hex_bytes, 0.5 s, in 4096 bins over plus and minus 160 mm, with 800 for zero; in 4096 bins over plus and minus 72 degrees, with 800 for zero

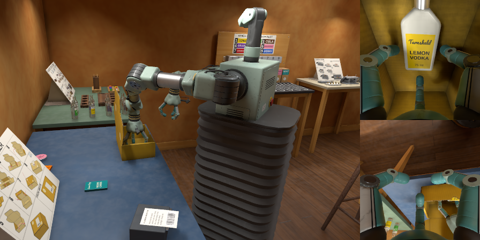R -35 524 1451, -12 99 7, -42 2 -91, 44, tips 0 -30 133, 26 15 132, -26 15 133. L -218 636 1283, 1 100 0, -66 1 -76, 85, tips 0 50 147, 43 -26 146, -44 -26 147. Base. Camera 660, 2 35 94, 100 -5 0

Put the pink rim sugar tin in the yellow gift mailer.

8018057FE800800800B1980080080080080080080080080080180036680080080068080080080080080080080680E800800800800
